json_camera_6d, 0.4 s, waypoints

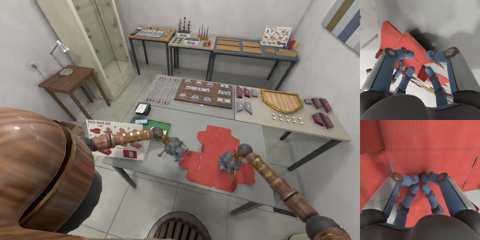R 323 346 1025, -19 60 78, -50 -74 45, 17, tips 0 -17 177, 20 0 179, 0 20 178, -17 0 178. L 23 257 1039, 61 62 50, -76 26 60, 50, tips 0 35 179, 34 0 179, 0 -34 179, -35 0 179. Base. Camera 1030, 0 -64 -76
{"right": {"position": [0.323, 0.346, 1.025], "rotation": [-0.844, 0.303, -0.442, -0.500, -0.742, 0.447], "gripper": 0.017, "thumb": [0.000, -0.017, 0.177], "index": [0.020, 0.000, 0.179], "middle": [0.000, 0.020, 0.178], "ring": [-0.017, 0.000, 0.178]}, "left": {"position": [0.023, 0.257, 1.039], "rotation": [-0.242, 0.741, -0.626, -0.756, 0.260, 0.600], "gripper": 0.050, "thumb": [0.000, 0.035, 0.179], "index": [0.034, 0.000, 0.179], "middle": [0.000, -0.034, 0.179], "ring": [-0.035, 0.000, 0.179]}, "base": [0.000, 0.000, 0.000]}

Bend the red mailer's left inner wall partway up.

{"right": {"position": [0.321, 0.353, 1.033], "rotation": [-0.841, 0.303, -0.447, -0.501, -0.747, 0.437], "gripper": 0.031, "thumb": [0.000, -0.030, 0.184], "index": [0.020, 0.000, 0.179], "middle": [0.000, 0.020, 0.179], "ring": [-0.029, -0.001, 0.183]}, "left": {"position": [0.032, 0.255, 1.034], "rotation": [-0.241, 0.742, -0.625, -0.744, 0.273, 0.610], "gripper": 0.050, "thumb": [0.000, 0.035, 0.179], "index": [0.034, 0.000, 0.179], "middle": [0.000, -0.035, 0.179], "ring": [-0.035, 0.000, 0.179]}, "base": [0.000, 0.000, 0.001]}
